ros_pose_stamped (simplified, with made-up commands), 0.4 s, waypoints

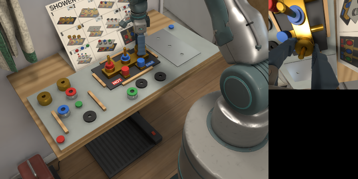R 598 -64 77, 0 0 -100, 89 -46 0, 51. Camera -152 469 773, 57 -38 -73, -58 -81 -4
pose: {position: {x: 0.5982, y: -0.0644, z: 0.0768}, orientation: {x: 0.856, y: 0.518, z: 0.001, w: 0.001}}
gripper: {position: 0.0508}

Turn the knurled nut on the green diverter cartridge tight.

pose: {position: {x: 0.5971, y: -0.0672, z: 0.0765}, orientation: {x: 0.878, y: 0.479, z: -0.003, w: 0.004}}
gripper: {position: 0.0394}
